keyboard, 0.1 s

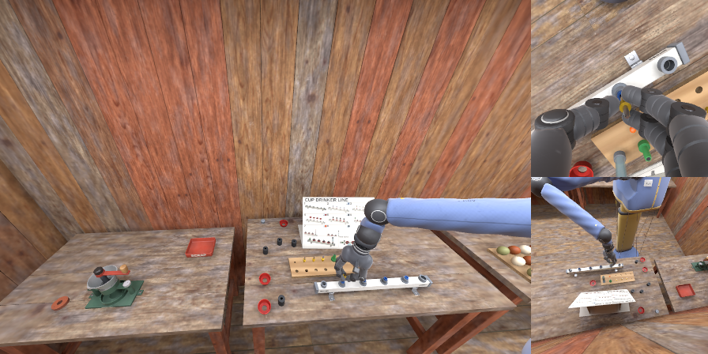R 352 763 459, -8 100 0, -85 -7 52, 1, tips 0 -11 177, 15 11 178, -15 14 178. Base. Camera 885, 0 50 87, 100 1 0

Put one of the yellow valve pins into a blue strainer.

> f1 l1 x1
